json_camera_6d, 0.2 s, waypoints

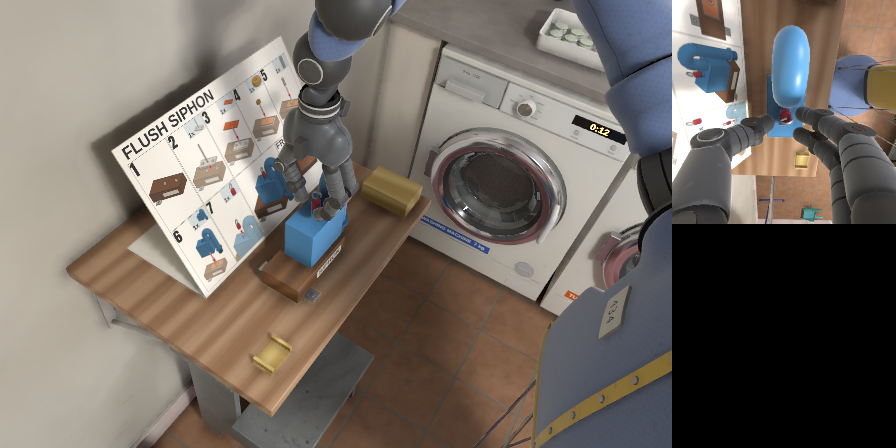R -38 -42 914, -8 66 75, 83 46 -32, 25, tips 0 -24 176, 15 24 178, -15 23 178. Camera 828, 8 -66 -75
{"arm": {"position": [-0.038, -0.042, 0.914], "rotation": [0.556, -0.596, 0.580, 0.828, 0.462, -0.319], "gripper": 0.025, "thumb": [0.000, -0.024, 0.176], "index": [0.015, 0.024, 0.178], "middle": [-0.015, 0.023, 0.178]}}

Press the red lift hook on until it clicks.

{"arm": {"position": [-0.039, -0.038, 0.918], "rotation": [0.555, -0.595, 0.581, 0.828, 0.461, -0.319], "gripper": 0.025, "thumb": [0.000, -0.025, 0.177], "index": [0.015, 0.023, 0.179], "middle": [-0.015, 0.023, 0.179]}}
